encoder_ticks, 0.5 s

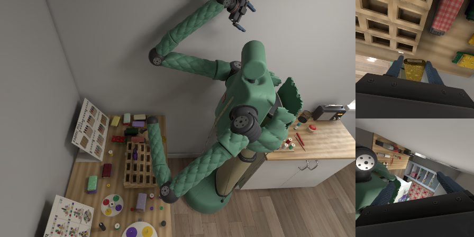R joints 94 -5 3 133 11 75 54, 112 -289 966, -82 -23 -52, -30 -60 74, 110. L joints 49 33 -75 113 59 -94 84, 596 37 129, -7 -2 -100, 18 -98 1, 57. Torso joints 902. Base. Camera 485 950 1462, -3 -65 -76, -99 -7 10
3122,1996,2078,3558,2168,2902,2658,110,2602,2429,1196,3333,2722,979,3003,57,902,0,0,2048

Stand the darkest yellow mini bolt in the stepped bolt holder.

3120,1996,2079,3557,2169,2905,2659,110,2608,2614,1138,3508,2298,1064,3042,48,901,0,0,2048
